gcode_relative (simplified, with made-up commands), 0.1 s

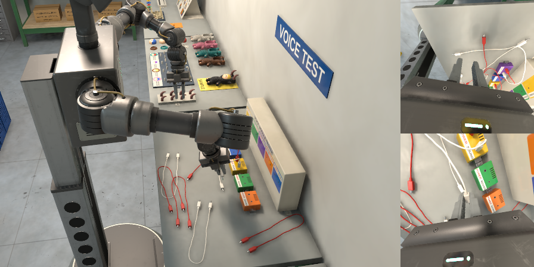R 474 -127 105, 34 13 -93, 91 -27 30, 12. L 391 390 151, -1 -35 -94, 95 -29 9, 24. Base. Camera 181 -1137 1086, 16 78 -60, 98 -20 0

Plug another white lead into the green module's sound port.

T1 G91 G1 X11.1 Y-2.6 Z1.5 A7.9 B-2.6 C-3.2 S0.0
